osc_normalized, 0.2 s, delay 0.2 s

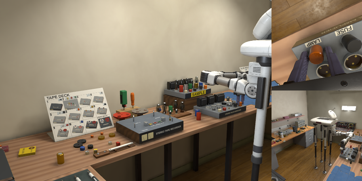R 547 -335 75, 0 0 -100, 20 98 0, 35. Base. Camera -560 1444 610, 81 -55 -21, -57 -82 -3

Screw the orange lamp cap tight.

[0.002, 0.000, -0.002, 0.001, 0.000, 0.623, 0.36, 0.000, 0.000, 0.000]
